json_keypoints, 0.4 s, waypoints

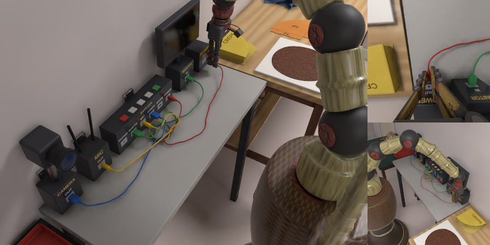R 587 -399 59, 8 1 -100, 0 100 1, 11. Base. Camera 49 683 910, 38 -60 -71, -85 -53 0
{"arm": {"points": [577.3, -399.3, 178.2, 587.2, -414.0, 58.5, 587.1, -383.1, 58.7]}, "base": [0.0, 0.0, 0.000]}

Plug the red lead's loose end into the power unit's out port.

{"arm": {"points": [586.0, -401.4, 176.9, 595.9, -410.8, 57.3, 595.8, -390.8, 57.4]}, "base": [0.2, 0.0, 0.000]}
